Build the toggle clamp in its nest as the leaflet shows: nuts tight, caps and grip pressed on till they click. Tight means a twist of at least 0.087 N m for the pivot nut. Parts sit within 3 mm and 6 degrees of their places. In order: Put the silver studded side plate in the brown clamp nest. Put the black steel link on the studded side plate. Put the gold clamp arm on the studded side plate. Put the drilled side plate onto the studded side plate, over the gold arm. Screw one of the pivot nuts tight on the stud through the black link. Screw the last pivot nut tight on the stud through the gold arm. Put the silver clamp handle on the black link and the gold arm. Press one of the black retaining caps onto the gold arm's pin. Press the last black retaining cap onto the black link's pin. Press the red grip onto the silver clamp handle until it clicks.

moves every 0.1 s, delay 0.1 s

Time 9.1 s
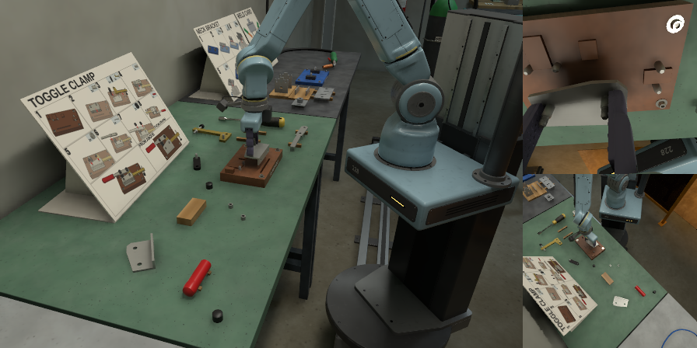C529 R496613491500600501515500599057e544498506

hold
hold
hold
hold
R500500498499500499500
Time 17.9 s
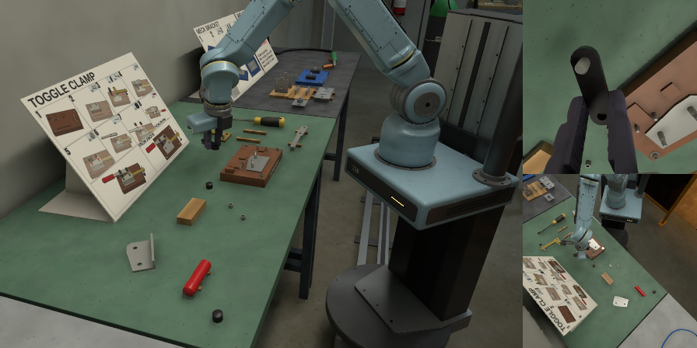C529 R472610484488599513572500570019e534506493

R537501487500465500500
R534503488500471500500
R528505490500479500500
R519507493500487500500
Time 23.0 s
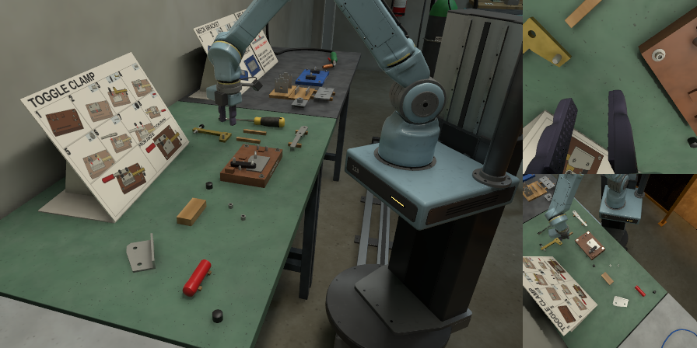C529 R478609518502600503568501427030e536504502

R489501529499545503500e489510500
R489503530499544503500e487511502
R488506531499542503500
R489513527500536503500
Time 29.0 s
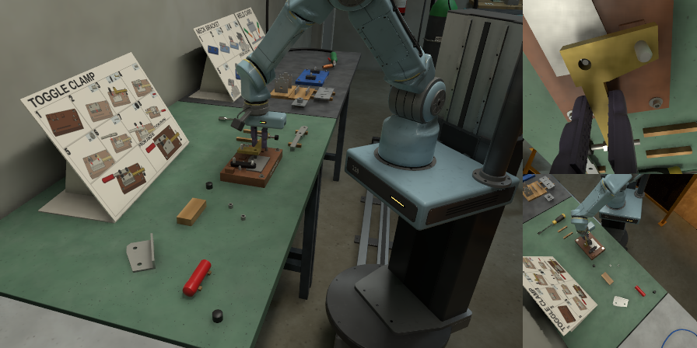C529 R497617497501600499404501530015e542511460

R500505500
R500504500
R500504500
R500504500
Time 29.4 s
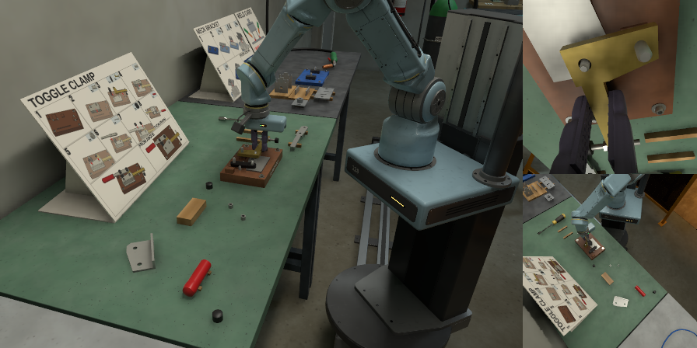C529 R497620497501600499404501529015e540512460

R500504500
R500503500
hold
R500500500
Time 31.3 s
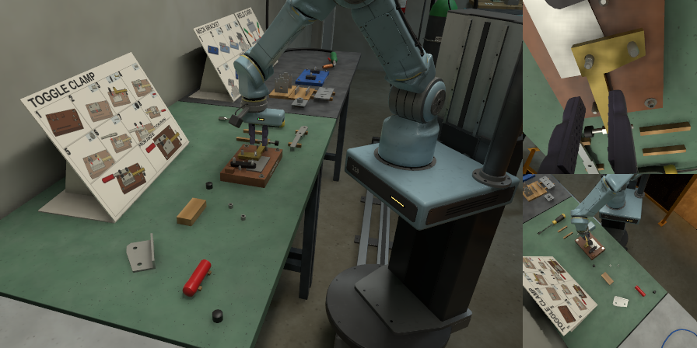C529 R495612494501600498404501527022e543509459

R476492456496494501503
R474499451494493501500
R474500450494492502496
R474501450493492502500
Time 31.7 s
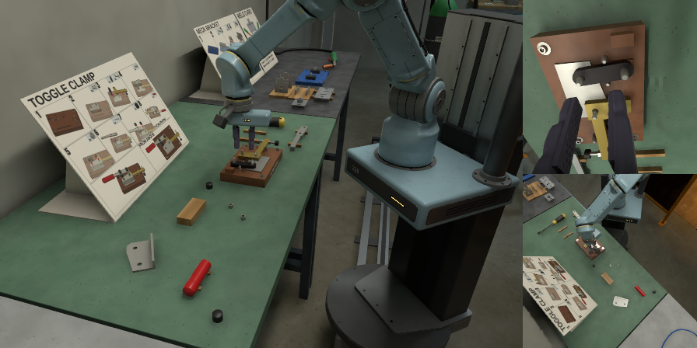C529 R485609474500600491402501518025e546510455

R474501450493491501493
R474501451493491501500e489516490
R474500450492491501500e488517491
R475501450492490501500
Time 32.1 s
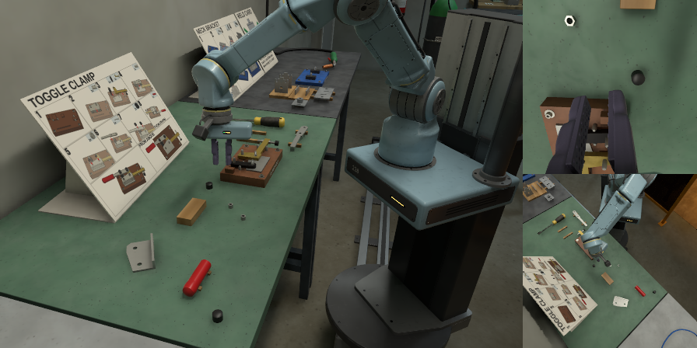C529 R474609452500598482400501505018e543516450

R474501451492490501497
R474501451492491500500
R474500452492491500500
R474500451493491500500
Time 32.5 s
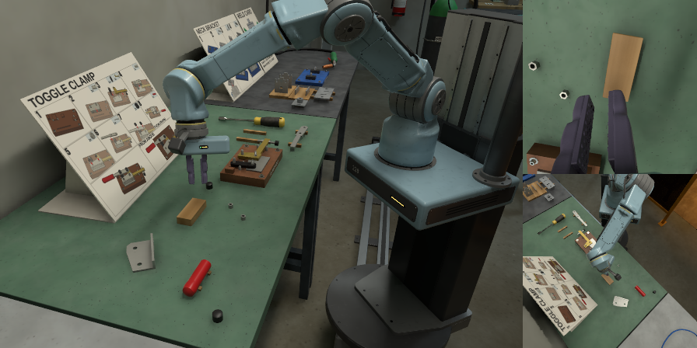C529 R463609431504596471400501490015e536525448

R475501452493492500500
R477502455494494499500
R478503460495495499500
R480506464496495500500
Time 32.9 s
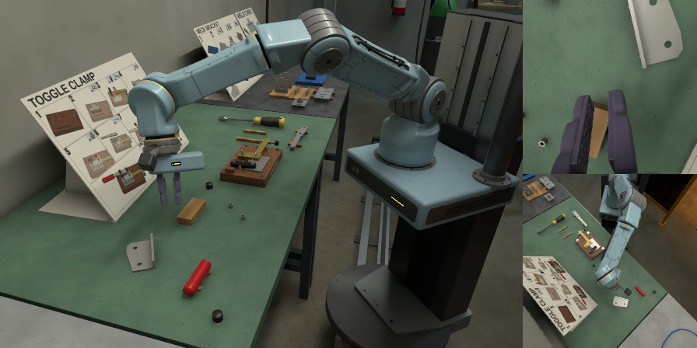C529 R453609410509593463402501480015e526539446

R483512469496496500500
R488515478497498500500
R493515489498499500500
R497510497
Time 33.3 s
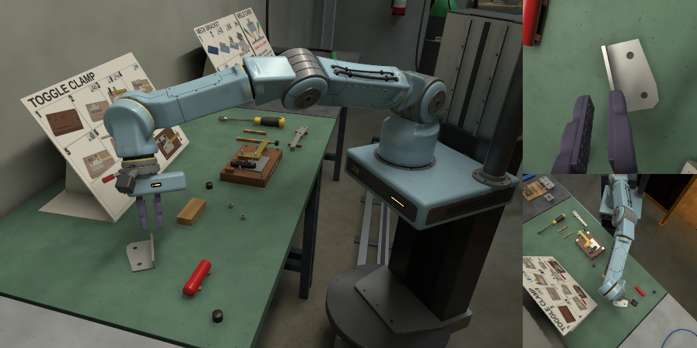C529 R448613398511591460403501474015e518557447

hold
hold
hold
R500505499
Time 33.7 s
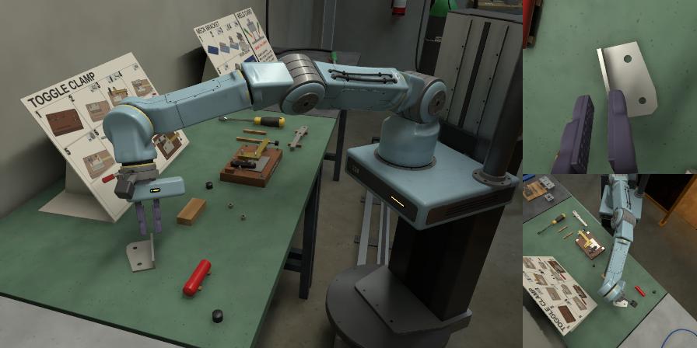C529 R447615398511591460403500474015e517559448

R500509499500499501500
R501516498
R501520498499499501500
R501519499
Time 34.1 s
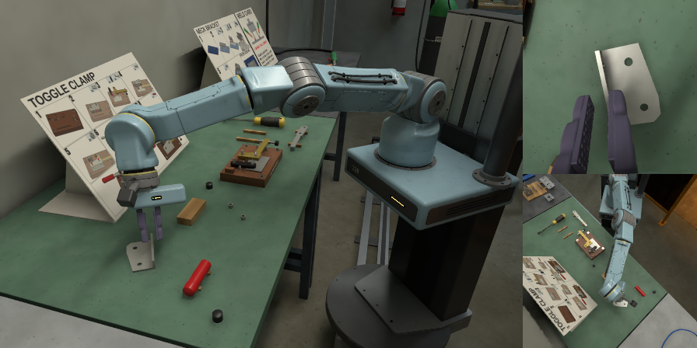C529 R447620397511591459404499473015e517561447

R500514501
R501508501
R501504501
hold
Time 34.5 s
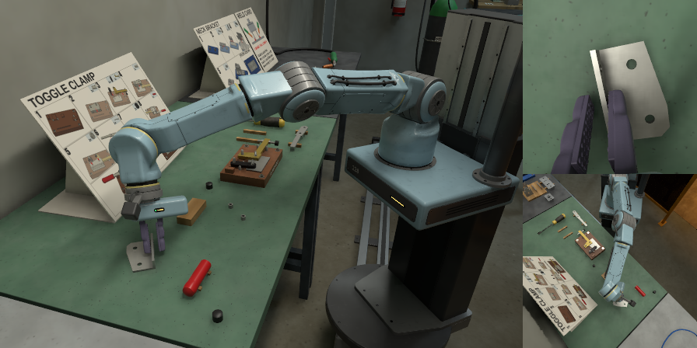C529 R448626397510591459404499473015e517563446

hold
R500500500500500500485
hold
hold
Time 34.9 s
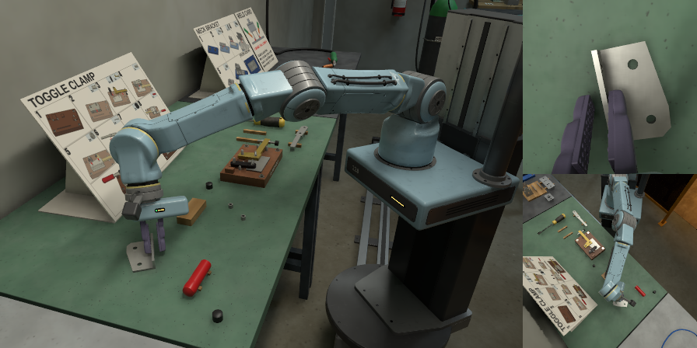C529 R448626397510591459404499473011e517562446

hold
hold
hold
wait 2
R500492500
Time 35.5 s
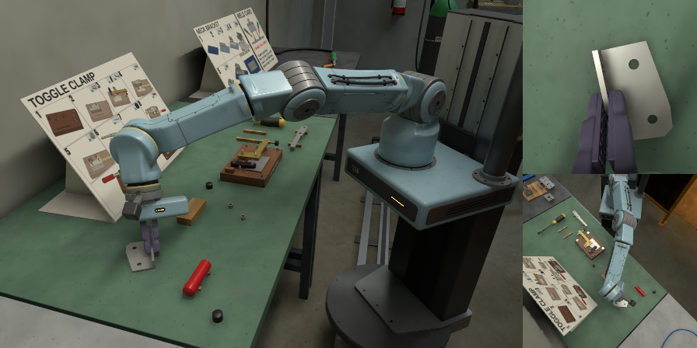C529 R448626397510591459404499473003e517562446

R501483501
R505469506500502500500
R509461513500504500500
R514467522500505500500e521453497
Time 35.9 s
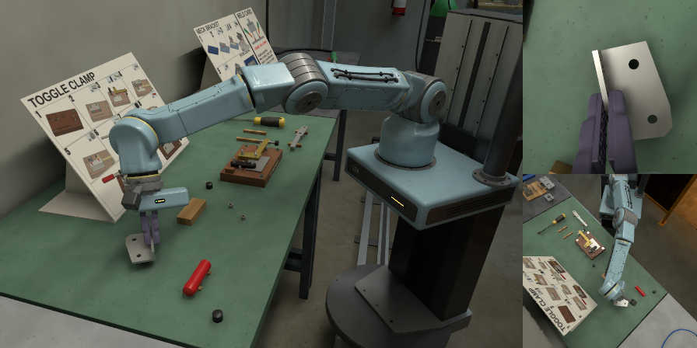C529 R449619398510591459403499474003e519556446

R519482528501505500500
R522492532501505500500
R526495537500507499500
R529498541500508499500
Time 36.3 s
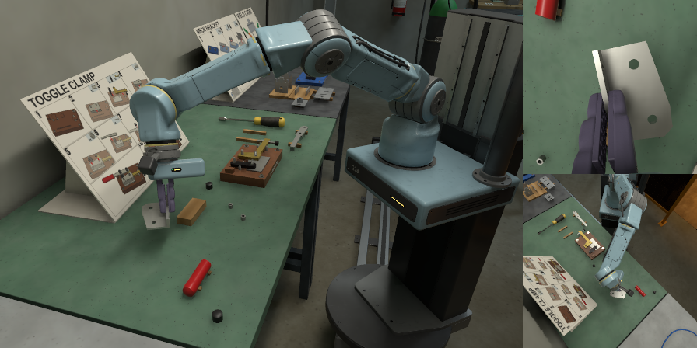C529 R456609410506591458402498482003e528537446

R530499543501509500500
R531499545501510500500
R531499546500511499500
R531499547500511499500
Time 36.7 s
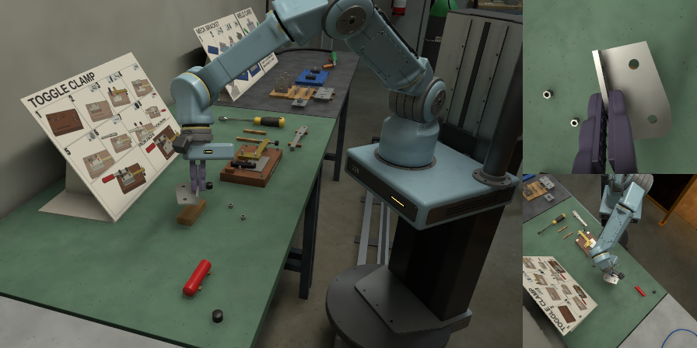C529 R469609428501591458400499495003e537520451

R531499546501511500500
R532499546501510500500
R531500546500510499500e513480518
R530500546500510499500e511483518
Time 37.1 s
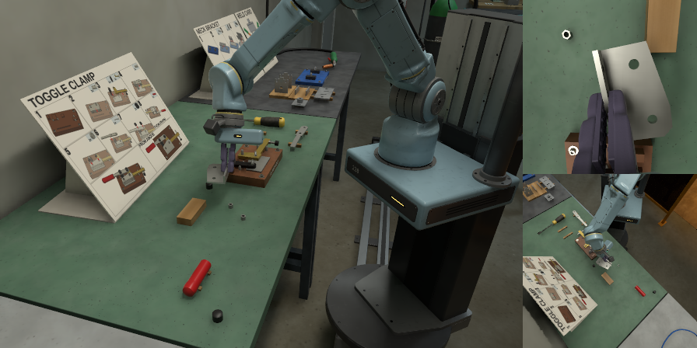C529 R482609449494591458401499512003e544508459

R531499546500509500500e511483521
R531499545500507500500
R527502540500505499500
R521505531500504499500
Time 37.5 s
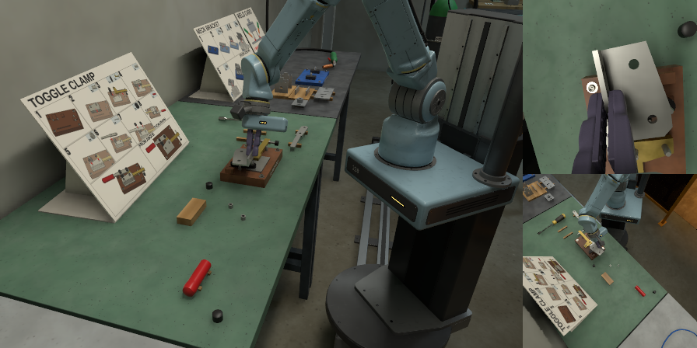C529 R496609469489591459403499525003e549501468

R513507521501503500500
R507507511
R503504504
hold
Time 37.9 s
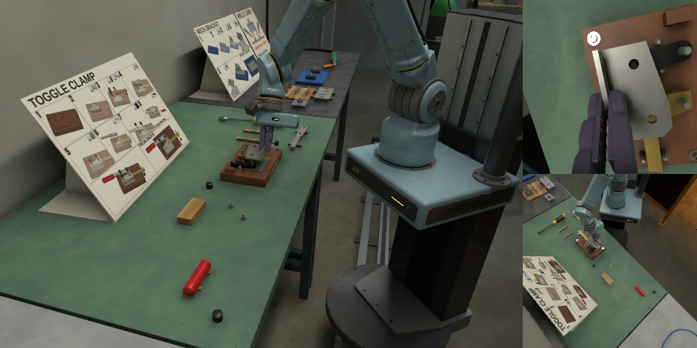C529 R502611478488591460404500529003e548500473

hold
hold
R500500500
R499502500499501500500
R499504500498501500500
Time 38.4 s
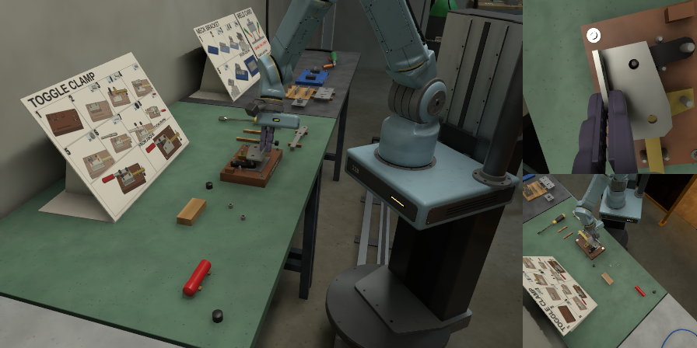C529 R502612479488591460404500529003e548500473

R499505501
R500504500
R500504500
R500505500
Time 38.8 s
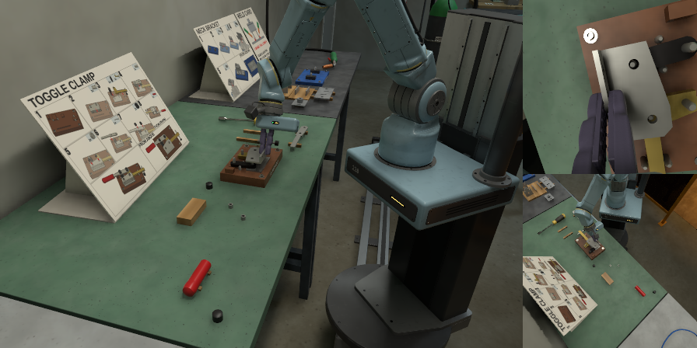C529 R502614479487590459405500530003e546501473

R500505500
R500505500
R501505501
R500504501
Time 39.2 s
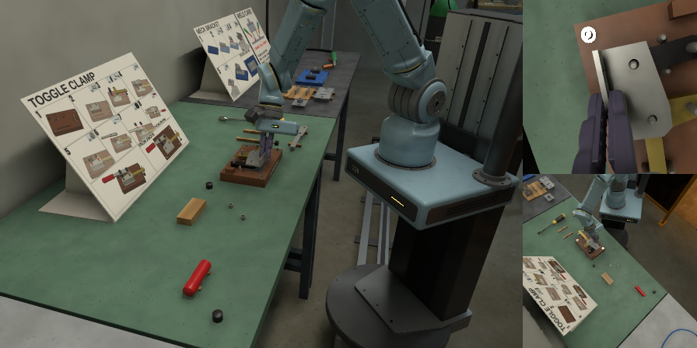C529 R502616479487590459405500530003e544503473

R500502500
hold
hold
R500500500
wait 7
R500500500500500500514
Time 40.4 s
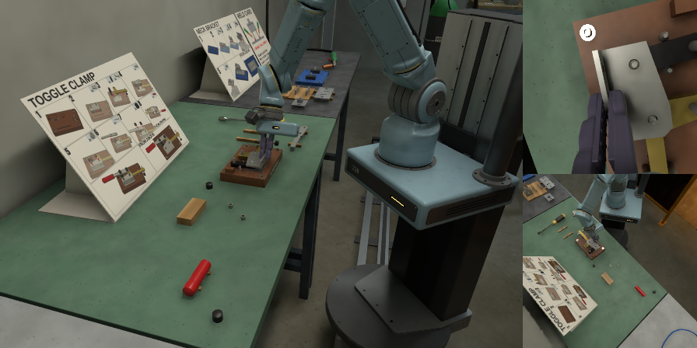C529 R502617479487590459405500530003e543503473

R500500500500500500505
hold
hold
hold
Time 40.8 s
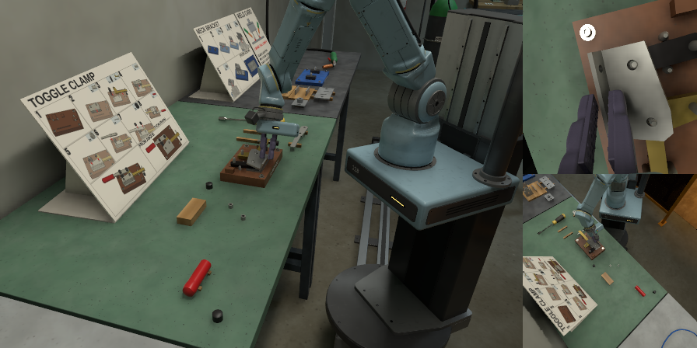C529 R502617479487590459405500530011e543503473

hold
R499499500
R498497500
R498491500
R499485498500497500500
R499482488502484500500
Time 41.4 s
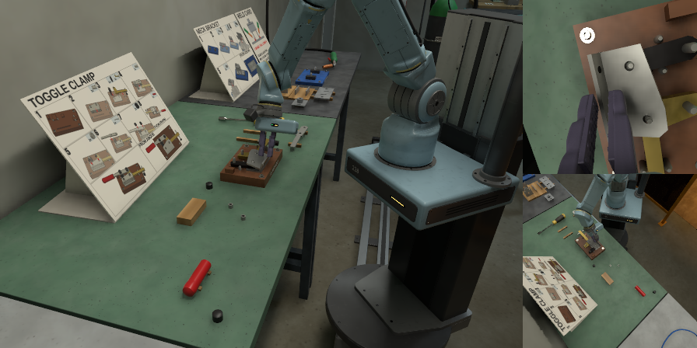C529 R501614479488590459404500529011e544502473

R498484477504470499505
R497490472505461499500
R497496472506456500500
R497499474506454501500
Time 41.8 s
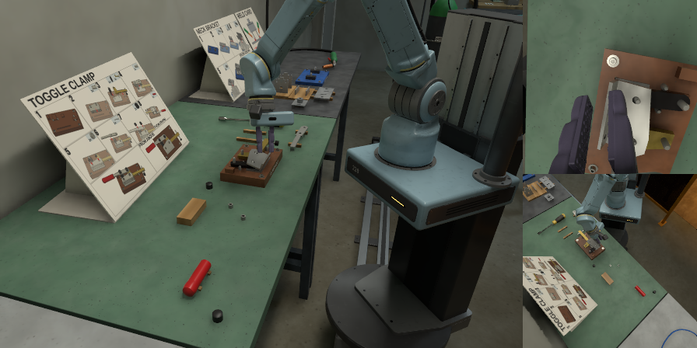C529 R501609470506593463401500483016e548500472

R497500476505454502500
R497501479505454503500
R496501479504454504500
R496501479503453505505e501506485
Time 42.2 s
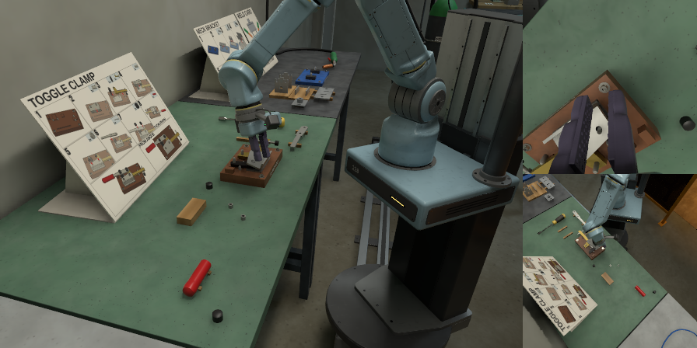C529 R499609459523596482436501423016e546503466

R495501480502454506503
R495500480502455506500
R495500479501454506500
R494501478499454506500
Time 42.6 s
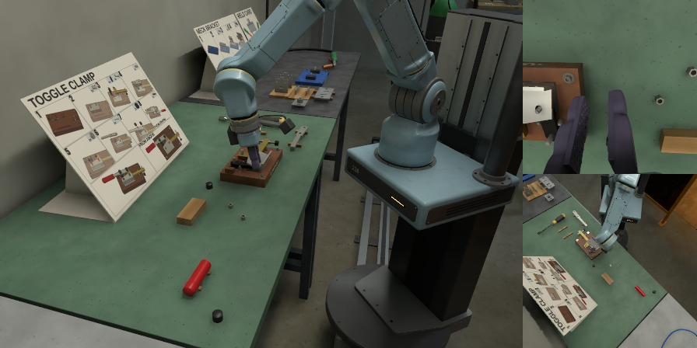C529 R498609451520598501501501400019e547505461

R494500477498454506500
R494500477497454505500
R494501475496454505500
R493505474495455504505
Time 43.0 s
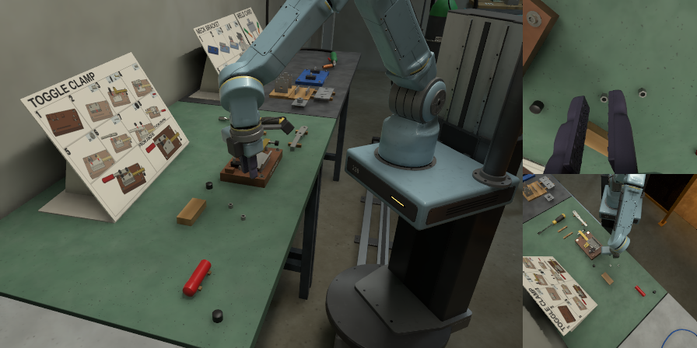C529 R495609440508599507566500424019e548506460

R493507473495456503500
R494512476495462502500
R496516481495470502497
R498515489496480501500
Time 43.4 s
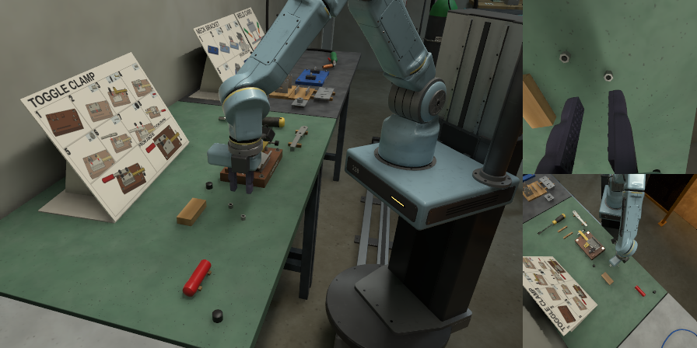C529 R493613429501600503597500476024e544508460

R500511495498488500500
R501506499
hold
hold
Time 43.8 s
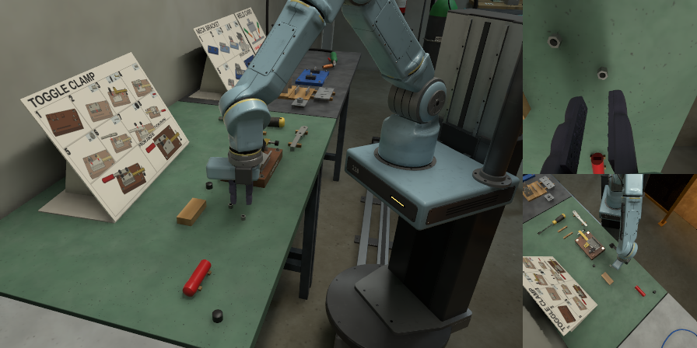C529 R492617427500600501600500492021e541510461

hold
hold
R500504500
R500510500
R500517500e495508494
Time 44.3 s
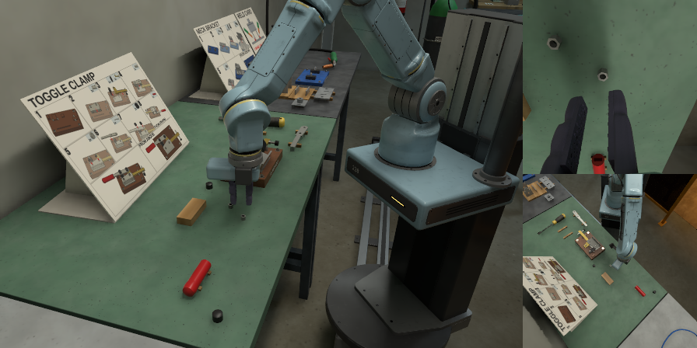C529 R492619427500600501600500491021e540511460

R500521501499500500500e493510493
R500520501
R499514500
R499508500
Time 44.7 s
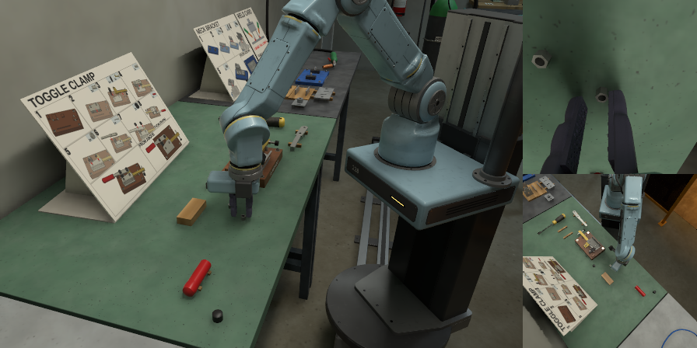C529 R492626428500600500600500491021e538515458

R498504500
hold
hold
R500500500500500500479
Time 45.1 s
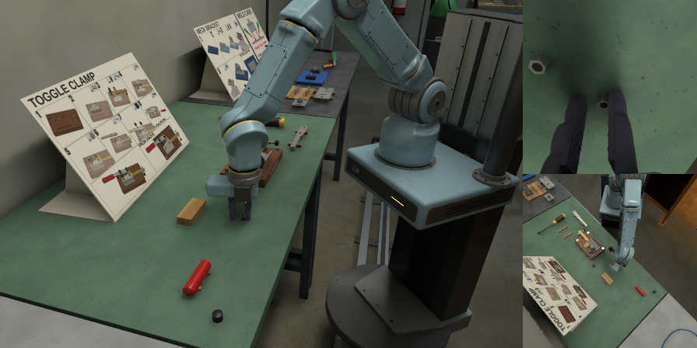C529 R492628428500600500600500491021e536516457

hold
hold
hold
hold
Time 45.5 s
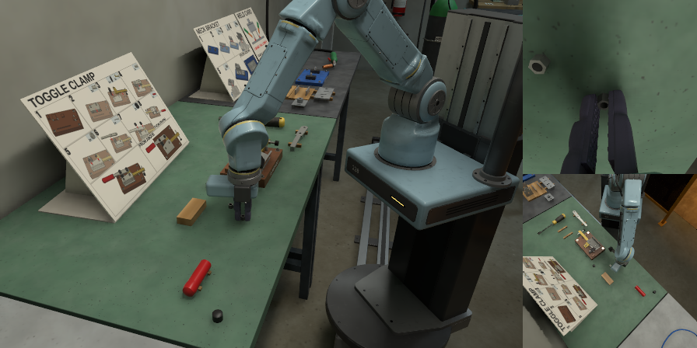C529 R492628428500600500600500491009e536516457

hold
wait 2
R500492500
R500482501500499500500
R500468505500491500500
